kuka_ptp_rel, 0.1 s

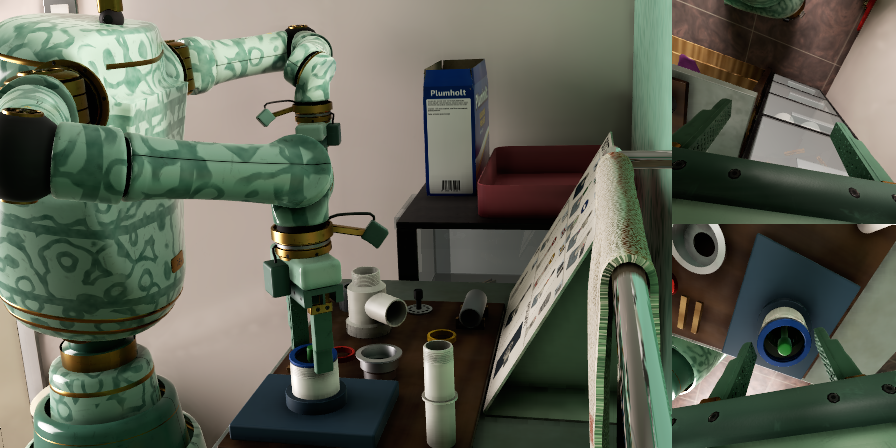R joints 101 75 -102 109 -122 94 -25, 445 -403 97, 0 0 -100, 50 -86 0, 65. L joints 104 53 -95 135 123 -105 115, 364 191 153, 0 0 -100, 0 100 0, 110. Torso joints 269. Base. Camera 634 -1375 514, -15 95 -26, 99 14 -6

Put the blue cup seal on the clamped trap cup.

R: PTP_REL {A1 0.29, A2 0.02, A3 0.10, A4 0.03, A5 0.00, A6 0.44, A7 -0.21}
